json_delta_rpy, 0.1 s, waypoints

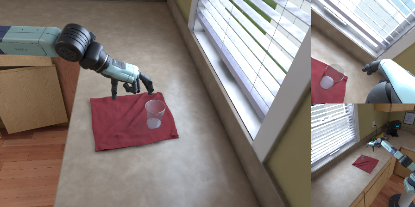R 335 585 1126, 12 16 -98, 60 78 20, 96, tips 15 -10 124, 24 103 125, 6 104 125, -10 40 66, -21 39 60. Camera 807 187 1614, -51 56 -65, 70 72 7

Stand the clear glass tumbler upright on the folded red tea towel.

{"done": true}
